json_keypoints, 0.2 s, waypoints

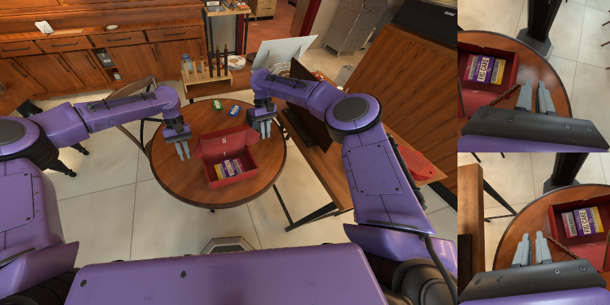R 551 -191 163, -48 -13 -87, -26 97 0, 14. L 465 142 163, -48 -13 -87, -25 97 0, 14. Base. Head -4 55. Camera 121 -6 659, 57 -4 -82, -7 -100 0
{"right": {"points": [608.5, -175.9, 266.9, 555.0, -207.4, 162.8, 546.4, -174.8, 162.9]}, "left": {"points": [522.7, 156.6, 267.1, 460.6, 157.9, 163.0, 469.1, 125.2, 163.0]}, "base": [0.0, 0.0, 0.000], "head": [-0.069, 0.959]}

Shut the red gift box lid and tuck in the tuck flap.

{"right": {"points": [610.0, -175.5, 266.4, 556.5, -207.0, 162.4, 547.9, -174.4, 162.4]}, "left": {"points": [523.8, 156.9, 266.3, 461.8, 158.2, 162.2, 470.3, 125.5, 162.3]}, "base": [0.1, 0.0, 0.000], "head": [-0.071, 0.958]}
